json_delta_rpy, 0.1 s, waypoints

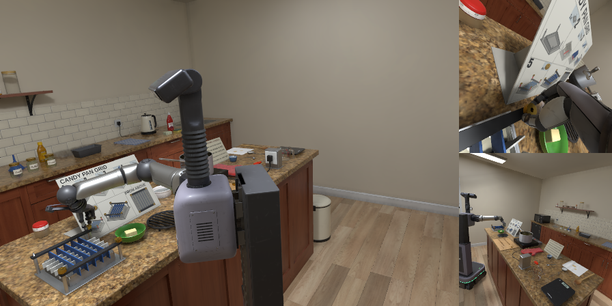R 523 -381 93, -2 -1 -100, -15 -99 1, 10, tips 13 23 104, 13 52 106, 5 38 53, -8 36 47. Base. Camera 26 824 657, -8 -96 -26, -99 10 -8

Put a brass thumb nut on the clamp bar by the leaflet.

{"arm": {"position": {"x": 0.3, "y": 0.1, "z": -0.2}, "rotation": {"roll": -0.1, "pitch": 0.3, "yaw": 0.0}, "grip": 0.19, "thumb": {"thumb_x": 0.1, "thumb_y": -4.3, "thumb_z": 0.1}, "index": {"index_x": -0.2, "index_y": 4.1, "index_z": 0.4}, "ring": {"ring_x": 0.1, "ring_y": -0.9, "ring_z": 0.8}}, "base": {"forward": -0.3, "left": -0.1, "turn_left": 0.0}}
